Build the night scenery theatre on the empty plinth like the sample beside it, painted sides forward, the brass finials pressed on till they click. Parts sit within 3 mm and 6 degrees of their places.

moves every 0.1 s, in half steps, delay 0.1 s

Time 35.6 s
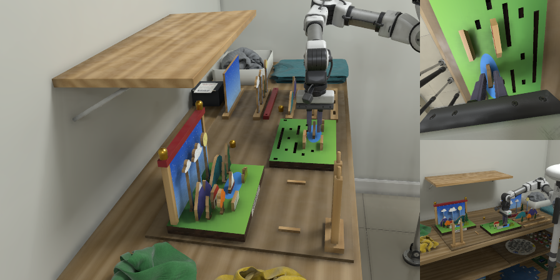C527 R571642537499600499403499525015e597565623

R499454502
R500444504
R502454511
R505470526500500500506
R512484554
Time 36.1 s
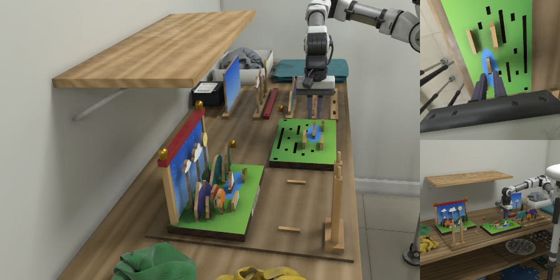C527 R571631540498600499403499525015e600559626

R518490577500500500513
R521492591
R523496598
R524498601e582510572
R525498599
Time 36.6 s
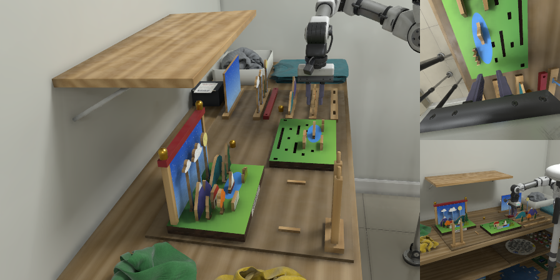C527 R577629565498600499403498525028e619559645

R523500598
R522500600
R522500600
R523500598
R525502599
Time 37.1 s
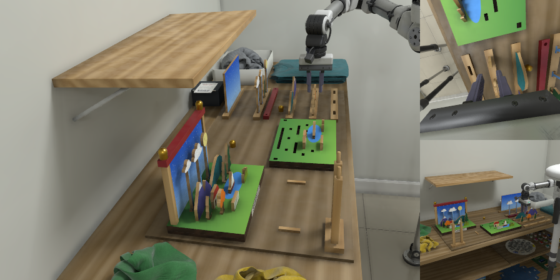C527 R583629592498600499403499525028e645562659

R525504599
R523506598
R520506593
R517508579
R513510561
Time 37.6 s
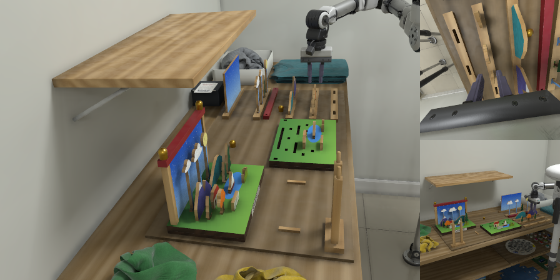C527 R589631618499600499403499525028e668565664

R508512535
R503514514
R499510502
R500504500
hold
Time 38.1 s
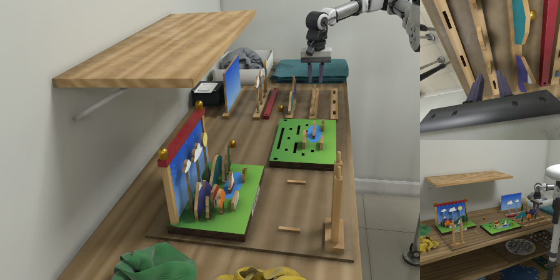C527 R590633622499600500403499525028e671567664

R500500500
R498504499
R498518499
R501532498
R501540498
R500540500500502500489
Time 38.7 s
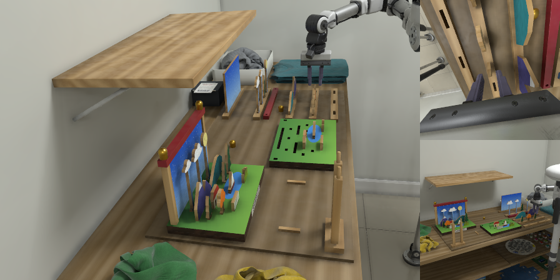C527 R590638622499600500403499525028e671570664

R500528500
R500514500
hold
hold
R500500500500500500483
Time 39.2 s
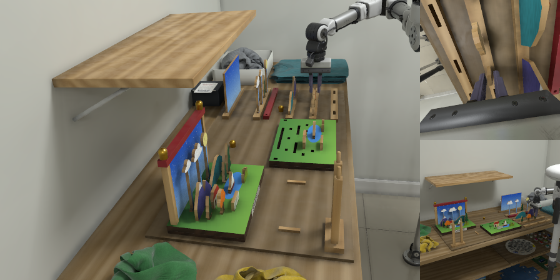C527 R590643622499600500403499525017e670572665

hold
hold
hold
R500498500
R500486500
R500468500
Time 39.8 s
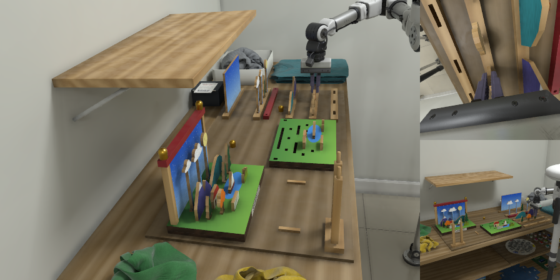C527 R590643622499600500403499525008e670571665

R499442497
R496422488
R488418463
R480426439
R474444422
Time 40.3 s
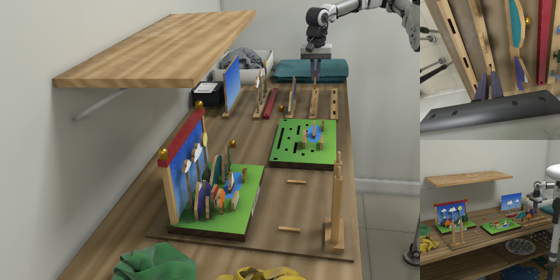C527 R588625617499600500403499525008e666561662

R470458410
R468472404
R468482403
R469490401
R470496399500498500500e403494461
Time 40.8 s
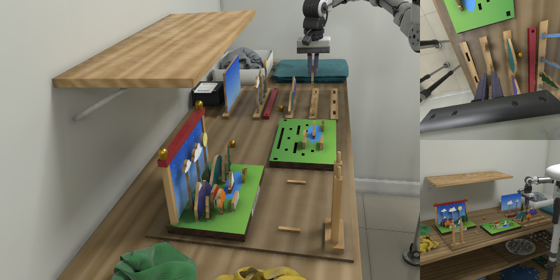C527 R580616591499600500403499525008e642553655

R467502400e397522461
R466510402e399526456
R468520403e407512446
R470528403
R473540408
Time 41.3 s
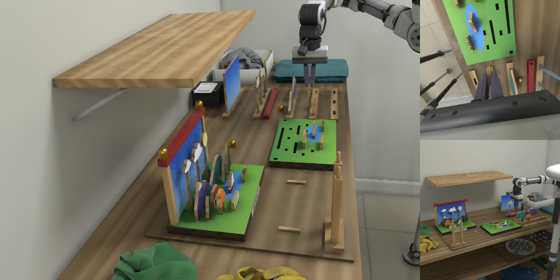C527 R572619564499600500403499525008e615556641

R473552419
R481560442
R490562464
R496548483
R498530495
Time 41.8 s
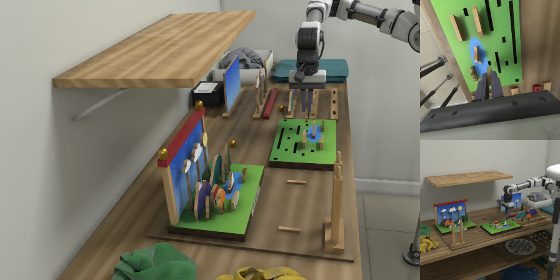C527 R567633547499600500403499525008e602563630

R500514500
hold
hold
hold
R500504500
R500506500498502499500
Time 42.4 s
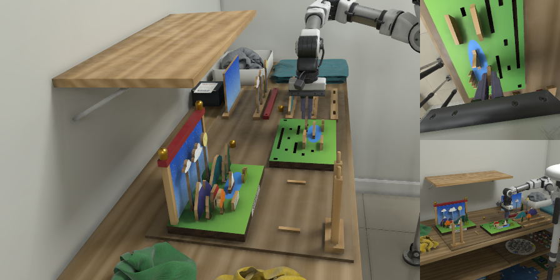C527 R567636547498600500403499525008e602564630

R500508500
R500506500
R500506500
R500508500
R500514500
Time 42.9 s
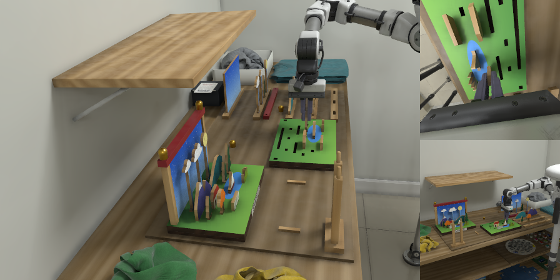C527 R566638547499600499403499525008e602565630

R500518500
R500512500
R500504500
hold
hold
R500500500500500500510
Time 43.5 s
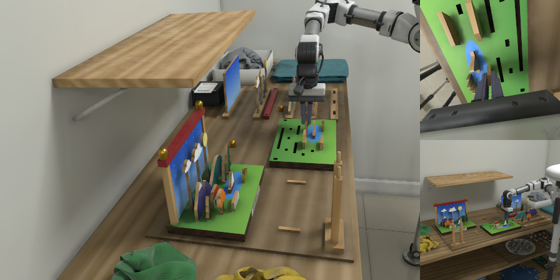C527 R566641547499600499403499525008e602566630

R500500500500500500508
hold
hold
hold
hold
R500492500
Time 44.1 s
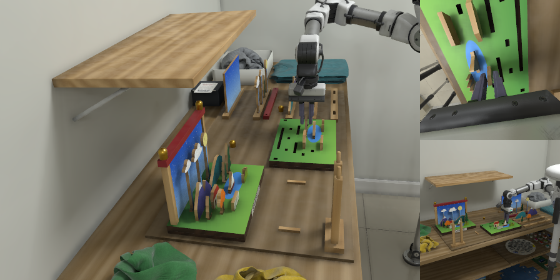C527 R567641547499600499403499525016e602566630

R500480500
R502458505
R505436515
R513428535500500500505
R522438562
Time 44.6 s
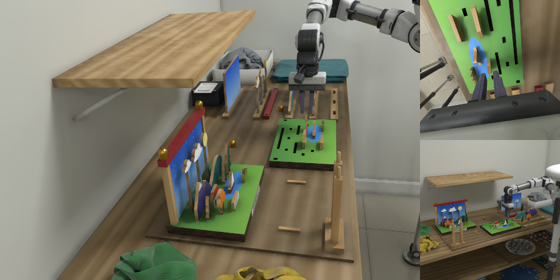C527 R568628550499600499403499525016e606560634

R530458584502498501513
R535478594
R536496597
R535514594
R531530582
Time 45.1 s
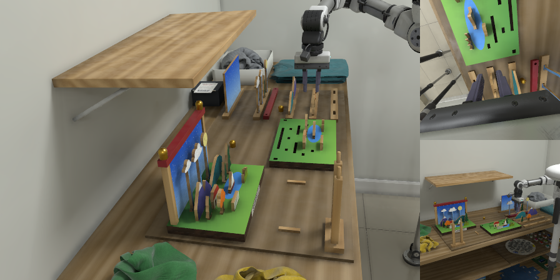C527 R577623575498600499403498525029e629558651

R522544562
R514546537
R507536515
R501522503
hold
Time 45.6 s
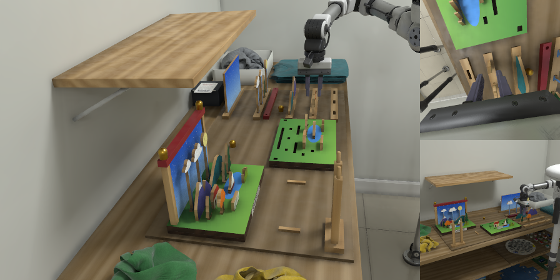C527 R580633585499600500403499525029e637563656

hold
hold
R498516499
R498534499
R500542500
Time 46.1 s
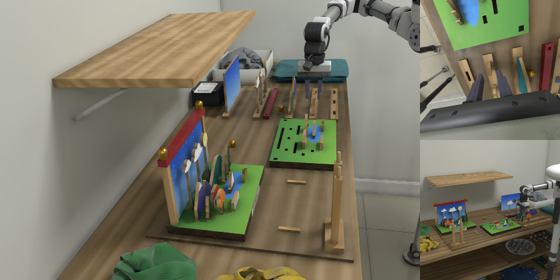C527 R580637585499600500403499525029e636565656

R500540500500502500489
R501528498
R500514500500500500500
hold
hold
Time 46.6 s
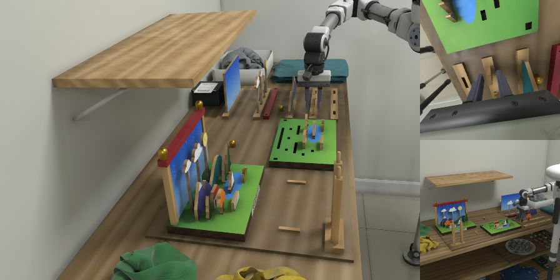C527 R580643585499600500403499525017e634568656

R500500500500500500483
hold
R500500500
hold
R500498500
R500486500
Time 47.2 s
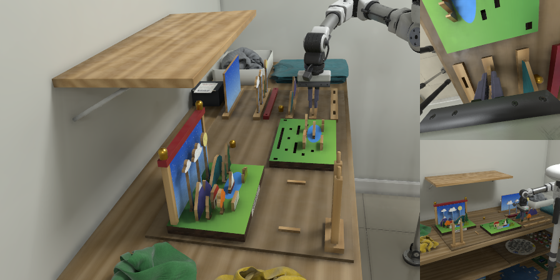C527 R580643585499600500403499525008e634568656

R500470500e504492500
R498448495
R495432485
R488432459
R477442431
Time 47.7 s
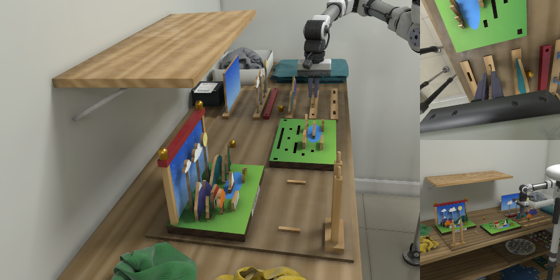C527 R579629580498600500403499525008e633562654

R471454412
R469466405
R468476403
R469482401
R467488400
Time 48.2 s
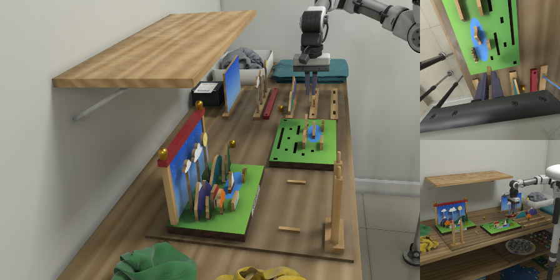C527 R571620554499600500403499525008e611556636

R467492400
R470498399
R470502399
R467508400
R468516403
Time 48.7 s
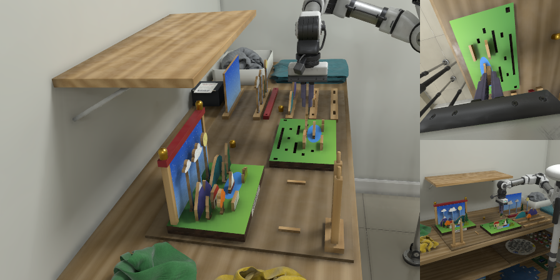C527 R562619526499600500403499525008e594556612

R471530408
R473544417
R484556447
R492560476
R498548495
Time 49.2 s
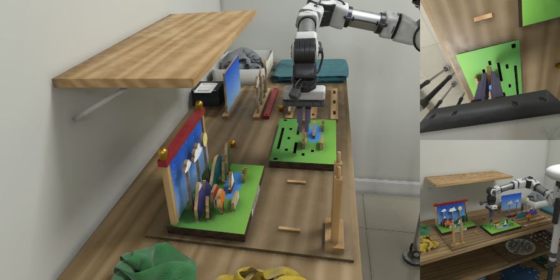C527 R557631509498600499403499525008e585563595

R500532500
R502516501
hold
hold
hold
R498502499
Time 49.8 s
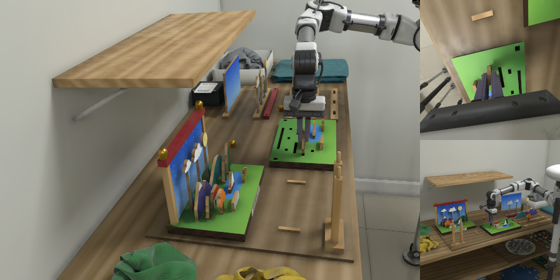C527 R557636509498600499403498525008e585565595

R498504499
R498506499
R500506500
R500508500
R500508500
